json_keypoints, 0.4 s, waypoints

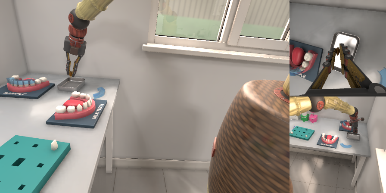R 936 -175 882, 38 -7 -92, -70 -68 -23, 12. Camera 258 409 1153, 35 -84 -42, -90 -43 10
{"arm": {"points": [891.1, -166.4, 992.5, 947.3, -164.2, 885.3, 925.1, -185.7, 878.0]}}

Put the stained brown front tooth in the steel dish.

{"arm": {"points": [890.1, -164.7, 993.4, 945.1, -163.6, 885.8, 925.2, -182.8, 879.2]}}
